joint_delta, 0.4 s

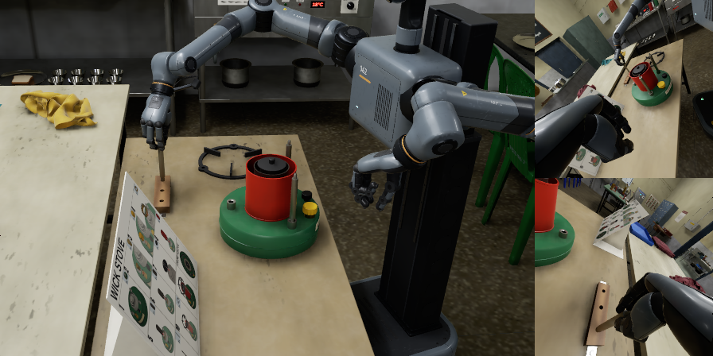R joints 86 73 -91 90 118 -42 -27, 655 -241 142, -1 -1 -100, 64 77 -1, 6, tips 17 34 123, 24 56 125, 6 57 124, -13 40 62. L joints 106 128 -92 110 137 -82 -54, 401 452 315, 1 0 -100, -51 86 -1, 10, tips 16 -34 124, 25 -60 125, 6 -59 125, -13 -40 66. Torso joints 575. Camera 1021 1336 976, -35 -79 -51, -92 38 4

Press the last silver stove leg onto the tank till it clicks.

R539518510554476478563494t502514496i499492497m500494497r500501496 L500500499499500500499500t500500500i500500500m500500500r500500500
